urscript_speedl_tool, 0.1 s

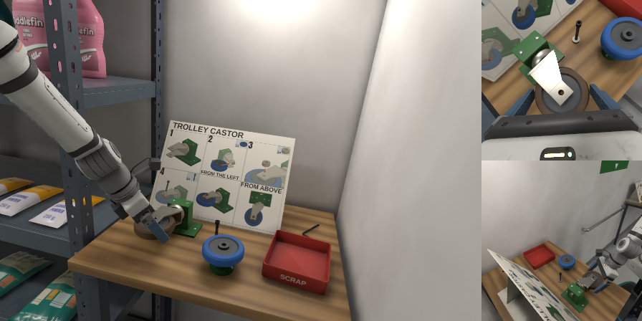R -178 404 624, 42 85 31, 59 1 -81, 110. Base. Camera 469, 3 32 95, 100 -10 0

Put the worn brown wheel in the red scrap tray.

speedl(in_tool([0.006, 0.002, -0.007, 0.00, 0.00, 0.00]), a=5)
rq_move(93)
set_base([0.000, 0.000, 0.00])
